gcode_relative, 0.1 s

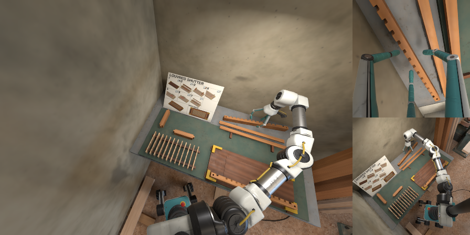R 539 -724 58, 0 0 -100, -11 99 0, 75, tips 0 -44 200, 38 22 199, -38 22 200. Base. Camera 226 1 918, 48 -12 -87, -21 -98 1

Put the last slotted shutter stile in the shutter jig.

G91 G1 X0.1 Y0.1 Z-7.7 A0.0 B0.0 C0.0 S75.6
